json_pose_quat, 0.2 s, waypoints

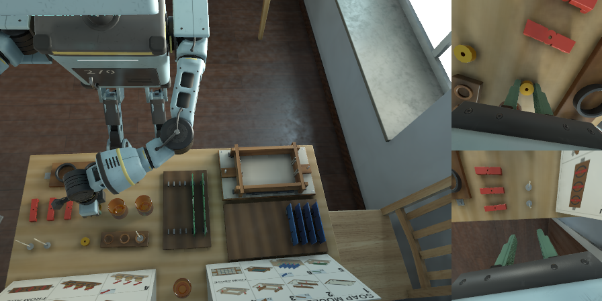R 603 -326 963, 0 0 -100, 98 19 0, 42. L 498 -83 814, 0 1 -100, -100 -10 0, 27. Base. Camera 853 200 1914, -44 14 -88, 9 99 11
{"right": {"position": [0.603, -0.326, 0.963], "rotation": [0.001, 0.637, 0.770, 0.000], "gripper": 0.042}, "left": {"position": [0.498, -0.083, 0.814], "rotation": [0.005, -0.740, 0.672, 0.003], "gripper": 0.027}, "base": [0.000, 0.000, 0.000]}

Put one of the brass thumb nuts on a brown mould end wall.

{"left": {"position": [0.498, -0.083, 0.815], "gripper": 0.000}}
